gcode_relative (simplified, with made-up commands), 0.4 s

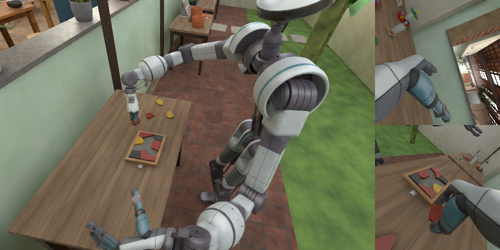R 626 -222 81, 0 -4 -100, -3 100 -4, 36, tips 21 19 153, 22 95 155, 9 55 79. L 608 476 347, 59 -80 13, -80 -54 26, 119, tips 21 13 152, 30 -130 154, 6 -130 154. Base. Camera 474 748 949, -14 -72 -68, -99 11 9

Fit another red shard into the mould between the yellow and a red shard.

T1 G91 G1 X-8.6 Y50.2 Z1.1 A-0.3 B-0.2 C28.1 S20.9
